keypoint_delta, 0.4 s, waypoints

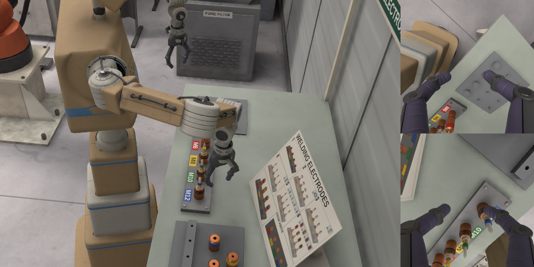R 107 1111 1018, 0 100 1, -89 0 -46, 51, tips 0 -34 146, 0 33 146. L -61 1024 1623, 0 100 0, 79 0 61, 49, tips 0 33 146, 0 -33 147. Base. Camera 1245, 2 66 75, 100 -4 0

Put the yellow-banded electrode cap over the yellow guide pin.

R519516369482500526516500471t500501500i500500500 L500500499504500504497500498t500500500i500500500 B500500500
